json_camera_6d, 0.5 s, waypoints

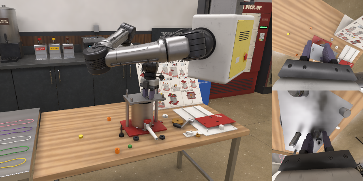R 72 29 1185, -5 94 34, 80 24 -55, 30. L -88 -181 1198, -24 75 61, 82 -18 54, 36. Base. Camera 631, 1 -95 -33
{"right": {"position": [0.072, 0.029, 1.185], "rotation": [0.598, -0.242, 0.764, 0.800, 0.237, -0.551], "gripper": 0.030}, "left": {"position": [-0.088, -0.181, 1.198], "rotation": [-0.521, -0.632, 0.574, 0.820, -0.183, 0.542], "gripper": 0.036}, "base": [0.000, 0.000, 0.000]}

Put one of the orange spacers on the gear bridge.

{"right": {"position": [0.072, -0.006, 1.172], "rotation": [0.598, -0.249, 0.762, 0.800, 0.246, -0.548], "gripper": 0.030}, "left": {"position": [-0.129, -0.054, 1.257], "rotation": [-0.736, -0.437, 0.517, 0.661, -0.295, 0.690], "gripper": 0.039}, "base": [0.000, 0.000, 0.000]}
